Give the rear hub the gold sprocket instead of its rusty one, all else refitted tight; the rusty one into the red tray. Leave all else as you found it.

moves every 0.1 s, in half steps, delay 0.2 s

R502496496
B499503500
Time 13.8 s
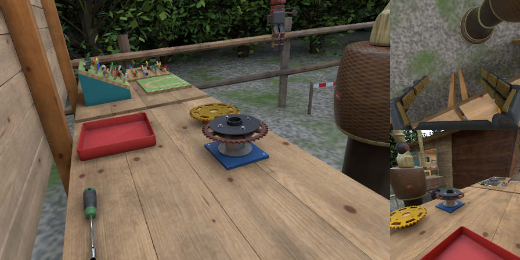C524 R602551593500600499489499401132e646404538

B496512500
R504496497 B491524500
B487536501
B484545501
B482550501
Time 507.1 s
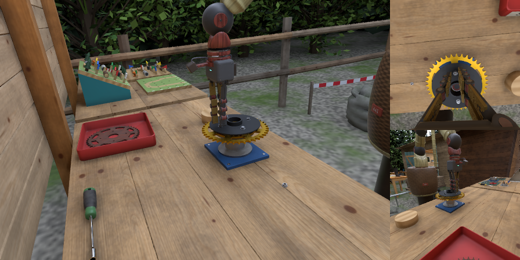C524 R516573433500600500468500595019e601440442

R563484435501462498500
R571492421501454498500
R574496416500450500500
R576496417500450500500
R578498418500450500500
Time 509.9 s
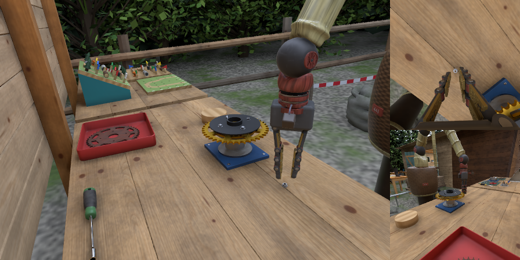C524 R553596390500600499407500537022e611442416

R500528500
R502522501
R502514501
hold
R503500504
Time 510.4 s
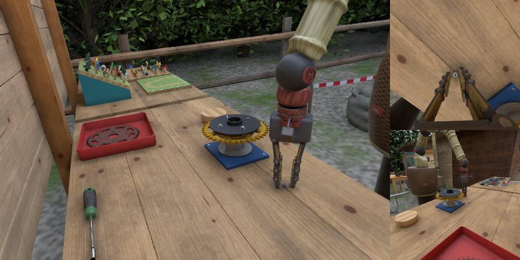C524 R553604390500600500407500537022e609448415

R503500504500500500485
hold
hold
hold
hold
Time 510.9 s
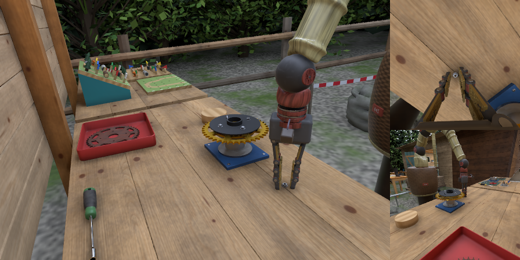C524 R553604390500600499407500537022e609448415

hold
R504498502
hold
hold
R504498502500500500497
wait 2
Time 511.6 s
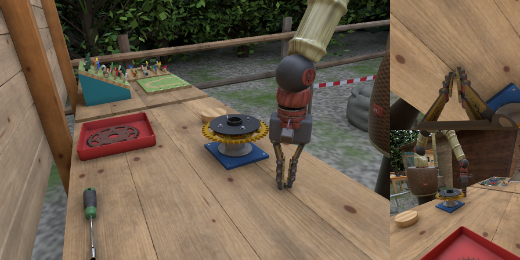C524 R553604390500600500407500537007e609448415

hold
hold
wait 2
R504480502
R504458502
R502430501
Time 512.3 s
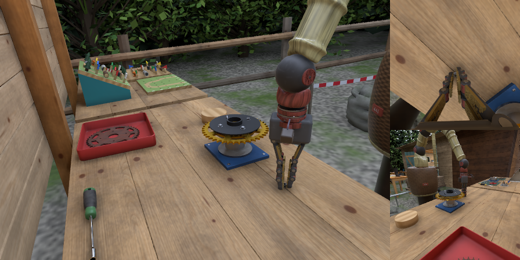C524 R554603390500600500407500537007e609447415

R503416504
R503402504
R502394505
R495394515501492498500
R485402535501484498500
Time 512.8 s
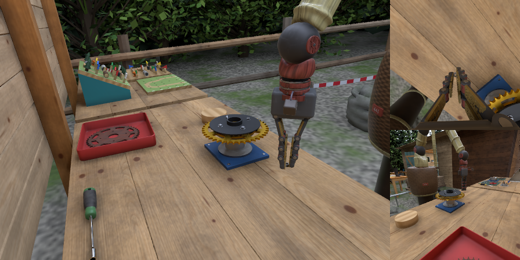C524 R554583390499600499407500537007e616433418

R470432563500470500500
R458466586502460501500
R452490599503452499500
R450496600503450499500
R451496601500450500500
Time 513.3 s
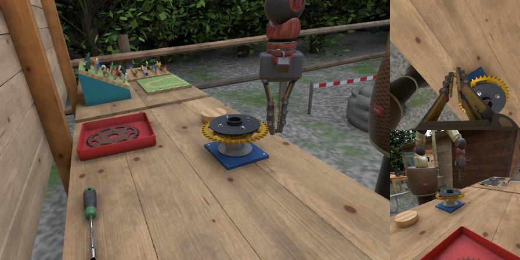C524 R546569406500600500401500511007e617425429

R454498600502452501500
R454496600502452501500
R453496597502450501500
R455496594502454501500
R460498587502458501500
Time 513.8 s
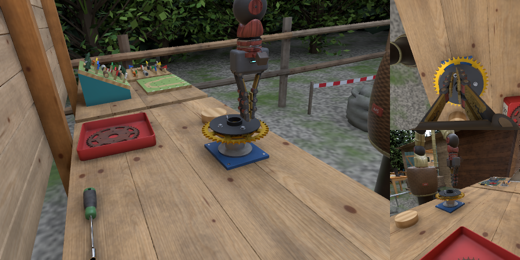C524 R533569430500600499405500469007e611429441

R466498575502462501500
R471500564502468501500
R477506549502476501500
R487514536500482500500
R493518519
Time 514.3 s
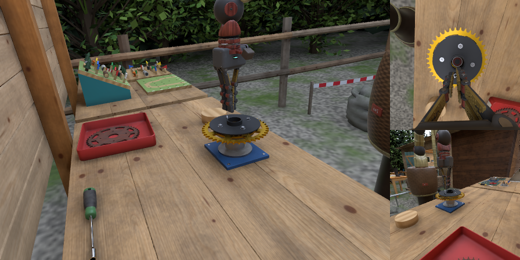C524 R524570448500600500419500442007e606433450

R500516509
R502508501
R502500501501500503500
hold
hold
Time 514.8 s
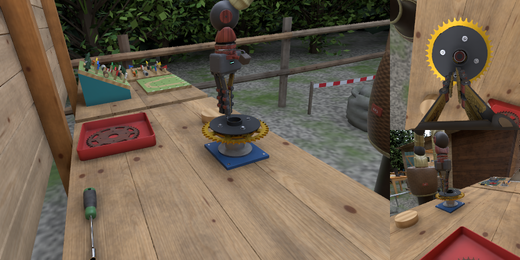C524 R523574450500600500422500438007e604436451

hold
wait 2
R504500502
R504502502
R504506502
R504508502
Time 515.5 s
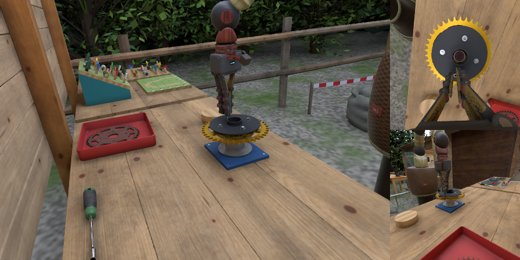C524 R523575450500600500422500438007e604436451

R504508502
R504506502
R502502501
hold
hold
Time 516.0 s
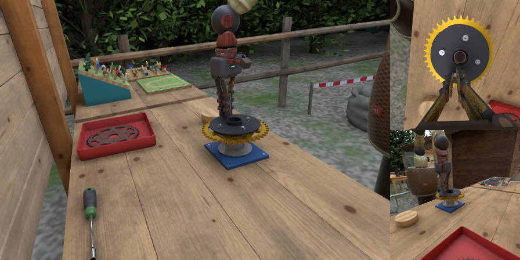C524 R523577450500600500422500438007e603437451

R502498501500546500500
R502498501500590500500
R503498499498616499500
R503498499497618501500
R503498499499620502500
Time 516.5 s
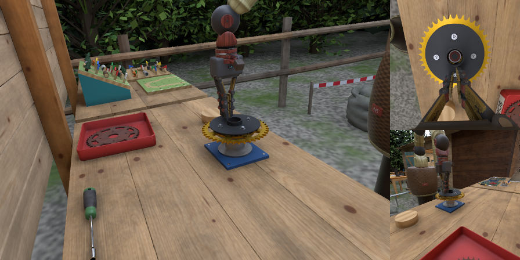C524 R523577450500600500402500481007e603438451

R502498501499620502500
R502498501499620502500
R502498501497618501500
R502498501497618501500
R502498501500610500512
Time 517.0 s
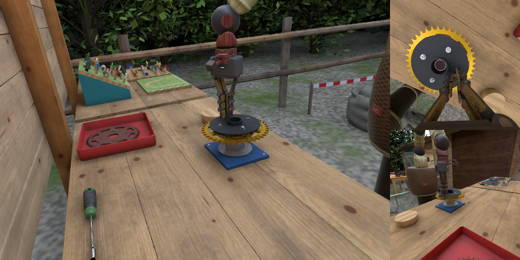C524 R523577450500600500433500574007e603438451

R502496501500572500500
R504496502500530500500
R503496504
hold
hold
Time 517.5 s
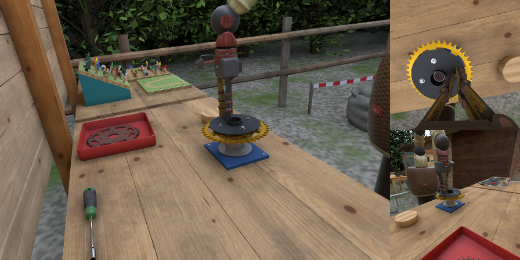C524 R523577449500600500480500598008e603438451

hold
R502496501
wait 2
R504496502500494500500
R504496502500456500500
R503496504500414500500
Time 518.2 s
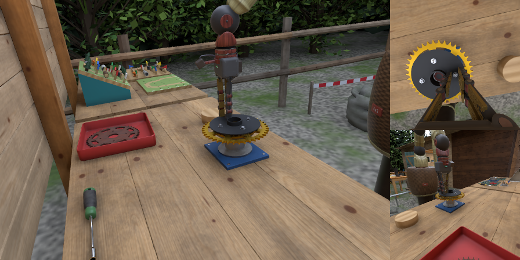C524 R523577450500600500479500598019e603438451

R501496503500388500500
R501496503500382500500
R502496501500382500500
R504498502500382500500
R504496502500382500500
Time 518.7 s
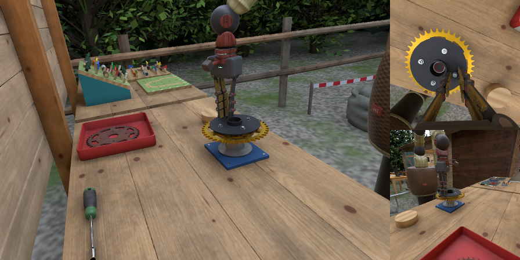C524 R522577450500600500416500554019e603438451

R504496502500382500487
R503496504500382500500
R503498504500390500481
R501498503500428500500
R502496501500470500500
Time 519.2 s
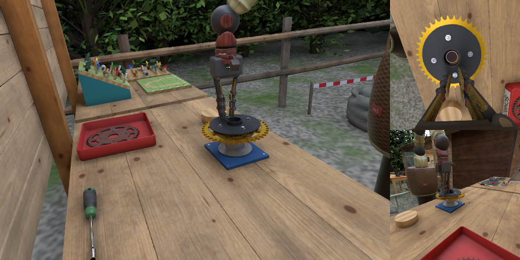C524 R523577450500600500410500457019e603438451

hold
hold
hold
hold
hold
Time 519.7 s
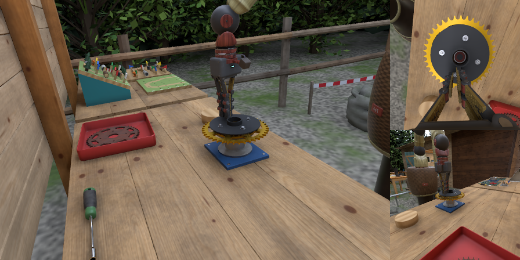C524 R523577450500600500421500438007e603438451

R502498501499544502500
R502498501499590502500
R503498499499616502500
R503498499499618502500
R503498499499618502500
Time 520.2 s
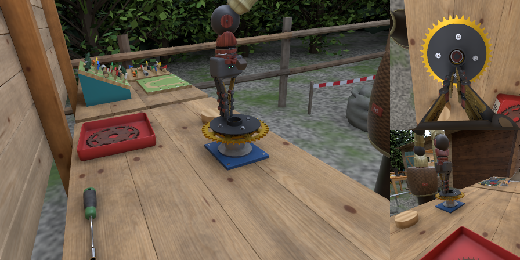C524 R523577450500600500404500472007e603438451

R502498501499620502500
R502498501497618501500
R502498501497618501500
R502498501499618502500
R502496501500610500512
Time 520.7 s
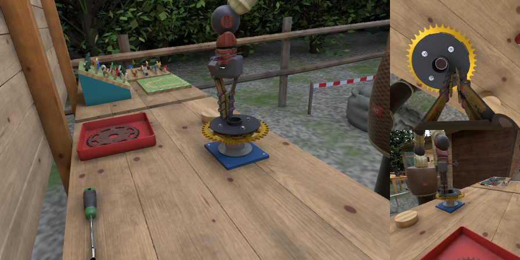C524 R523577450500600500426500567007e603438451

R502496501500572500500
hold
R503496504499506502500
hold
hold
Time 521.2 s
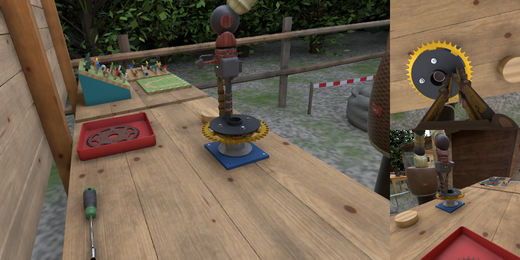C524 R523577449500600500479500598015e603438451

R502496501
hold
R502496501500492500500
R504496502500454500500
R503496504500414500500
